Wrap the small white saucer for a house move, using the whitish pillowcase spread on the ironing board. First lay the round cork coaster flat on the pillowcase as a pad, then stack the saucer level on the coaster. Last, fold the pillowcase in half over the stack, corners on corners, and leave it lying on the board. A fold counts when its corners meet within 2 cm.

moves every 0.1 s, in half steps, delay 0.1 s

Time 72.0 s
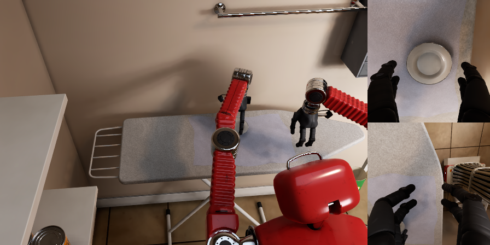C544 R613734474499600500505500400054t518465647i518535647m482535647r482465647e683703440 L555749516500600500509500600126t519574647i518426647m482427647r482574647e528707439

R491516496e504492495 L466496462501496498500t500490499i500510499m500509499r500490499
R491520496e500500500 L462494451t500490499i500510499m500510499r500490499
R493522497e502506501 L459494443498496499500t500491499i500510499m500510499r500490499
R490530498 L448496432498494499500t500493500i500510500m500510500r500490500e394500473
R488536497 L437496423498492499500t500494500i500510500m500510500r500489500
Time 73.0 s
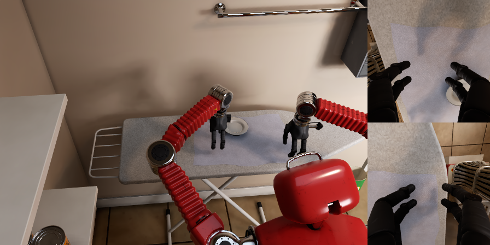C544 R607751473500600500505500400054t518465647i518535647m482535647r482465647e681708442 L527749482500600501499499600076t519550646i518458647m482457647r482542646e470709421

R499512497 L446518432497496501500t500491500i500505500m500505500r500495500
R501504498 L460514451498496499500t500491500i500503500m500504500
L474510469t500495500
L489504485t500495500m500502500
Li500506499m500506499r500494499
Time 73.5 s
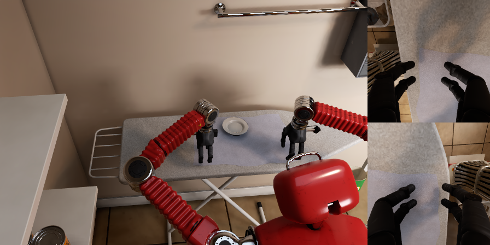C544 R607754473500600500505500400054t518465647i518535647m482535647r482465647e682709442 L516754469500600501495499600058t519538646i518464647m482465647r482536646e459713411

Lt500490498i500515497m500515497r500485497
Lt500499500i500501500m500501500r500499500
R501500498501500498500 L501500498i500496501m500495501r500504501
R503514499 L504512502r500508502
R503526499 L506526502499500502500
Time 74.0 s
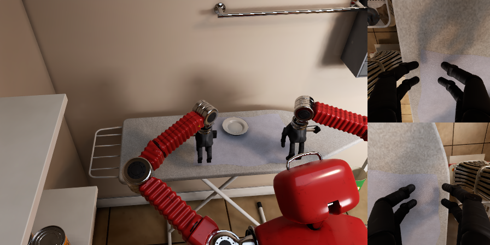C544 R607754473500600500505500400054t518465647i518535647m482535647r482465647e682710443 L516754469500600500495500600050t519534646i518468646m482468646r482532646e459713412

R503530499 L506530502i500498500
R501524498 L503526499r500501500
R499516497 L499518497
R501512498 L499512497
R501508498 L501508498
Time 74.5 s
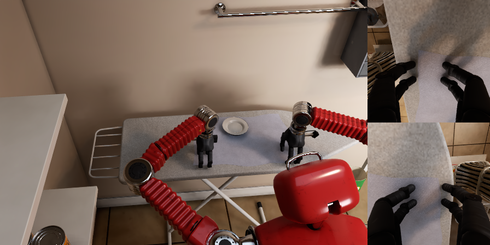C544 R607761473500600500505500400054t518465647i518535647m482535647r482465647e682713443 L517761469500600500495500600053t519535646i518465647m482465647r482534646e460716412

hold
L501506498
R500506500 L501504498
R501504498
Rt500502500i500498500m500498500r500502500 Lt500498500i500502500m500502500r500499500
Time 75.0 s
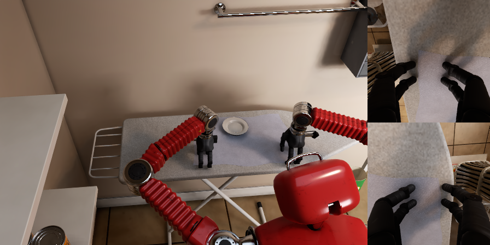C544 R607761473500600500505500400054t518465647i518535646m482535646r482465646e682713443 L517761469500600500495500600053t519535646i518466646m482466646r482535646e459716412

Rt500505500i500495500m500495500r500505500 Lt500495500i500505500m500505500r500496500
R501502498
Rt500505500m500495500 Lt500495500
Rt500505500i500495500m500495500r500505500 Lt500495500i500505500m500505500r500495500
R501504498t500506500i500495500m500495500r500505500 L499502497t500495500
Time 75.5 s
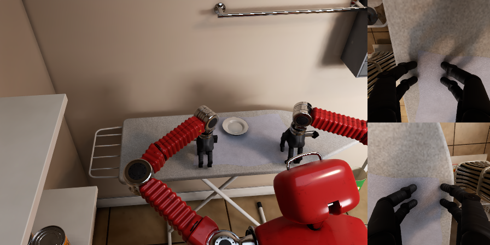C544 R607761473500600501505501400046t518469647i518531647m482531647r482467647e682713443 L517761469500600500495500600046t519531647i518469646m482469646r482534646e459716412

Rt500506500i500495500m500495500r500505500 Lt500495500i500505500m500505500
Rt500506500i500495500m500495500r500505500 L499504497t500495500i500504500m500505500r500496500
R500502496t500501499i500495500m500495500r500505500 Lt500495500i500504500r500496500
Ri500495500m500495500r500505500 Lt500499499i500504500m500504500r500496500
R500504496i500495500m500495500r500505500 Li500504500m500504500r500496500
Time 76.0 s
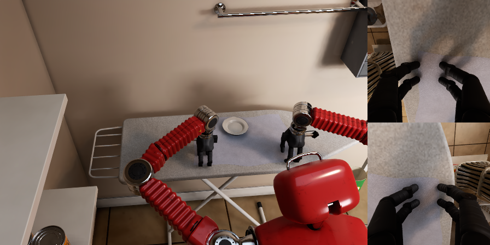C544 R607761473500600501505501400036t518472647i518524646m482525647r482473647e682713443 L517761469500600501496499600037t519528647i518476646m482475646r482528646e459716412

Ri500495500m500495500 Li500504500m500504500r500496500
Ri500495500m500495500r500501500 Lt500500501i500504500m500504500
Ri500495500m500495500 Lt500501500i500504500m500504500
Ri500495500m500495500 Lt500501500i500504500m500504500
Ri500495500m500495500r500501500 Li500504500m500504500r500495500
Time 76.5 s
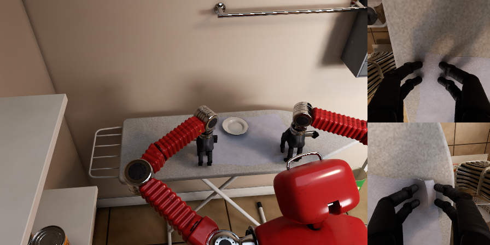C544 R607761473500600501505501400029t518472646i518517646m482518647r482472647e683713443 L517761469500600501495499600031t519528646i518481646m482479646r482528646e459716412

Ri500495500m500495500 Li500504500m500504500r500500501
Ri500495500m500495500r500501500 Li500504500m500504500
Ri500495500m500495500 Li500504500m500504500
Ri500495500m500495500r500501500 Li500504500m500504500
Ri500495500m500495500r500501500 Li500504500m500504500
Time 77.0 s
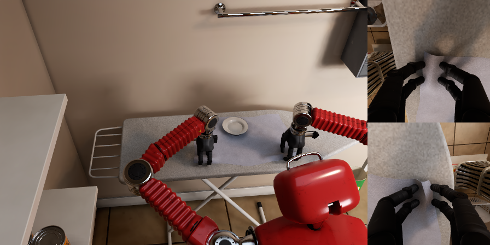C544 R607761473500600501505501400022t518472646i518510647m482512647r482471646e683713443 L517761469500600501495499600026t519529646i518486646m482485646r482528647e459716412

Ri500495500m500495500 Li500504500m500504500
Ri500495500m500495500r500500501 Li500505500m500504500
Ri500495500m500495500 Li500505500m500504500
R500504500i500495500m500495500 Li500505500m500505500
Rm500495500 Li500505500m500505500
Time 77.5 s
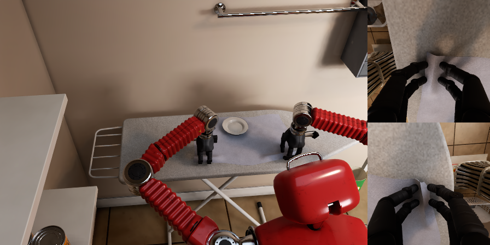C544 R607761473500600501505501400015t518472646i518503647m482505647r482471647e683713443 L517761469500600501495499600020t519529646i518492647m482490646r482528647e459716412

Rt500506499i500491496m500491496r500510498 Li500505500m500505500
Rt500519494i500476484m500476484r500528490 Li500505500m500505500r500499500
Rt500529488i500465472m500465472r500542480 Li500505500m500505500
Rt500528487i500467472m500468474r500539479 Lt500501500m500505500
Ri500468473m500469475 Lt500487497i500517490m500516491r500481494
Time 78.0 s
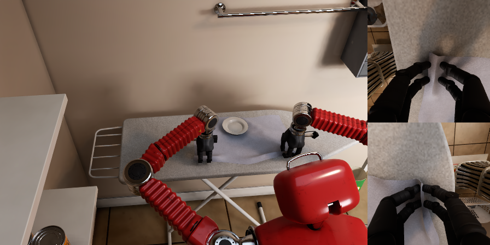C544 R607761473500600501505501400000t519479645i518494642m482495642r482480644e682713443 L517761469500600501495499600016t519530646i518498647m482497647r482529647e459716412

R501502498 Lt500475492i500531478m500529479r500464486
Lt500467486i500538467m500535469r500456476
R500504496 Lt500473488i500532473m500531474r500462479
Lt500473488i500531474r500462480
L499502497
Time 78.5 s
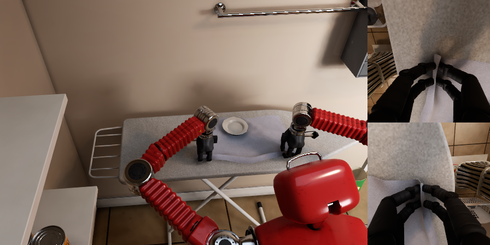C544 R607761473500600501505501400000t519479645i518494643m482494642r482480644e682713443 L517761469500600500495500600000t519521644i518507642m482506642r482519644e459716412

hold
R501502498 L500504496
hold
R499504497
hold
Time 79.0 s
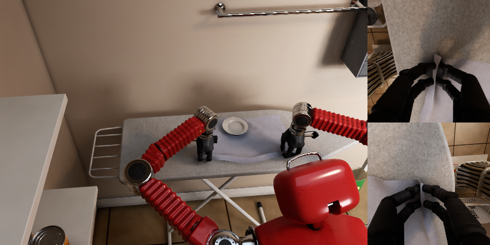C544 R607761473500600501505501400000t519479645i518494643m482494642r482480644e682713443 L517761469500600501495499600000t518521644i518507642m482506642r482519644e459716412

hold
hold
hold
hold
R501502498
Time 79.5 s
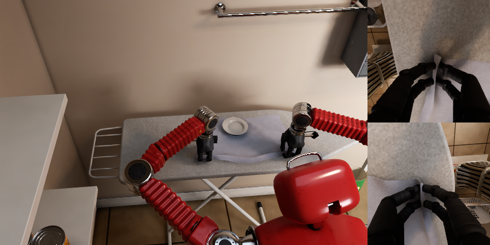C544 R607761473500600501505501400000t519479645i518494643m482494642r482480644e682713443 L517761469499600501495499600000t518521644i518507642m482506642r482519644e459716412

hold
hold
hold
R498494499 L502496501
R496484505 L502486505498498499500
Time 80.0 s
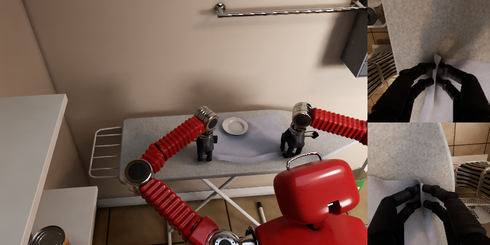C544 R607761473500600501505501400000t519479645i518494643m482494642r482480644e682713443 L517761469499600501495499600000t518521644i518507642m482506642r482519644e460716412

R495468513 L503468512
R492454518 L503452519498500499500
R490446533 L501444533m500532474
R489444545 L499446548
R490448559 L496450561e540462528
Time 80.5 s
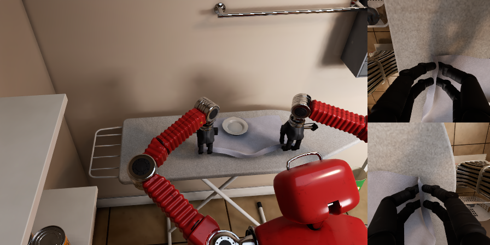C544 R605751480500600500505500400000t519480645i518494643m482494642r482480644e676708445 L517751476500600499495501600000t519521645i518507642m482505643r482518644e466711417

R492454570500500500500 L493454569r500463479e545456528
R491468579 L491464579e556468532
R490482585 L488480584t500473487
R491496583 L489498582
R490504574 L491506572
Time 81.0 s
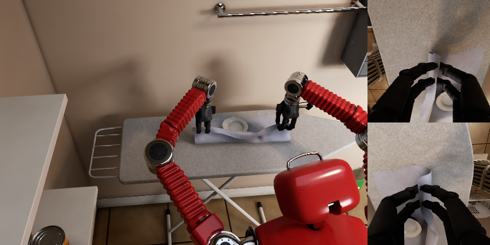C544 R603743498500600499505499400000t519480645i518494643m482494642r482480644e663705448 L515743494500600498495502600000t519521645i518507642m482505643r482518644e478704425

R493508553 L495508552
R496508535 L496508535
R499506517 L497504516
R500500504 L498500504
Lm500533472
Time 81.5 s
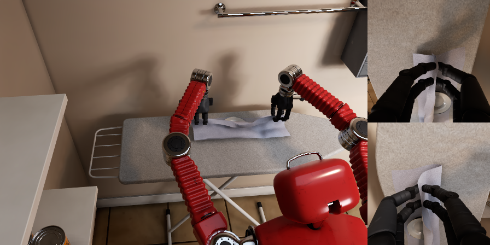C544 R601745512500600499505499400000t518480645i518494643m482494642r482480644e650705449 L514745508500600498495502600000t519521645i518507642m482505643r482518644e490705432

hold
hold
hold
hold
hold
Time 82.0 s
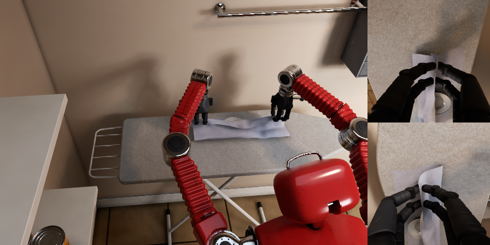C544 R601745512500600500505500400000t518480645i518494643m482495642r482480644e650705449 L514745508500600499495501600000t519521645i518507642m482505643r482518644e490705432

Rm500468474
hold
hold
hold
Lr500463479
hold
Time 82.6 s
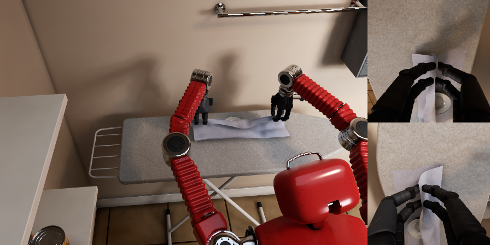C544 R601745512500600500505500400000t518480645i518494643m482494642r482480644e651705449 L514745508500600499495501600000t519521645i518507642m482505643r482518644e490705432

Rt500527487
hold
hold
hold
Rr500538479
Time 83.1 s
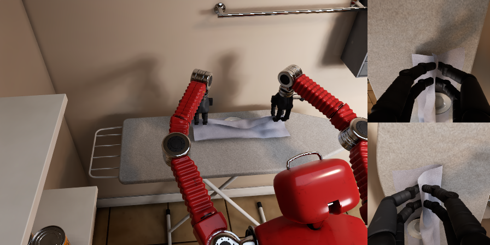C544 R601745512500600500505500400000t518480645i518494643m482494643r482480644e651705449 L514745508500600499495501600000t519521645i518507642m482505643r482518644e490705432

hold
hold
hold
hold
Ri500468473
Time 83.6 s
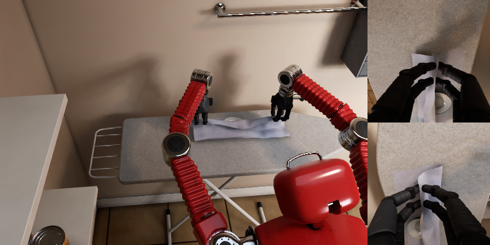C544 R601745512500600500505500400000t519480645i518494643m482495643r482480644e651705449 L514745508500600499495501600000t519521645i518507642m482505643r482518644e490705432

hold
hold
hold
hold
hold
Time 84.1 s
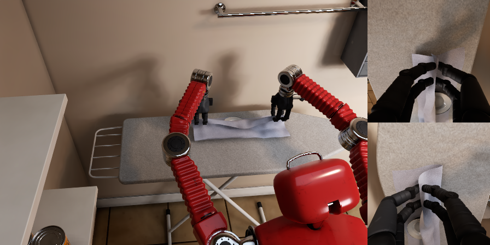C544 R601745512500600500505500400000t519480645i518494643m482495643r482480644e651705449 L514745508500600499495501600000t519521645i518507642m482505643r482518644e490705432

hold
hold
hold
hold
hold
